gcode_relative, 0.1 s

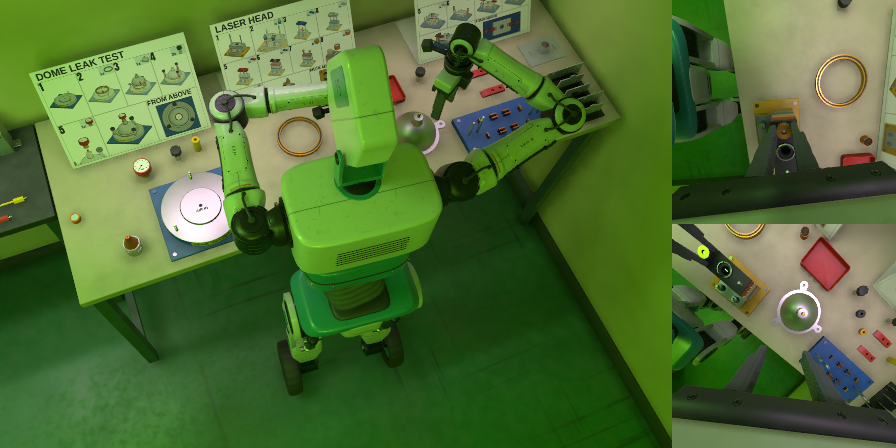R 329 -334 1111, 0 0 -100, 63 -78 0, 62. L 335 -69 1005, 1 0 -100, 98 18 1, 25. Base. Camera -540 285 2506, 39 -16 -91, -28 -96 5

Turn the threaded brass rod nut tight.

T2 G91 G1 X0.0 Y0.0 Z0.0 A0.0 B0.0 C1.3 S39.5
